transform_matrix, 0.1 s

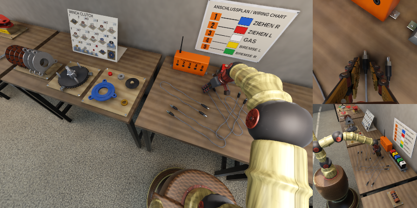R 686 111 27, 26 25 -93, 68 -73 -1, 25. Base. Camera 39 217 742, 48 20 -85, 38 -93 0
matrix: 0.685 0.680 0.262 0.686 0.632 -0.734 0.251 0.111 0.362 -0.006 -0.932 0.027; gripper: 0.025
base: 0.000 0.000 0.000

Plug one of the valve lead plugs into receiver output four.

matrix: 0.685 0.680 0.261 0.686 0.632 -0.733 0.250 0.111 0.361 -0.006 -0.932 0.023; gripper: 0.000
